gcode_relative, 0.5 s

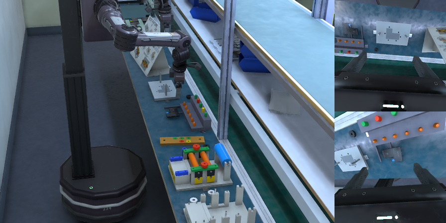R 378 -352 172, -1 29 -96, -16 -95 -28, 110. L 372 -57 339, 0 0 -100, 0 100 0, 110. Base. Camera -97 -2500 1238, 17 86 -48, 98 -19 0

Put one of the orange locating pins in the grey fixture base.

T1 G91 G1 X21.5 Y52.7 Z-15.6 A-7.4 B-0.5 C10.8 S110.0
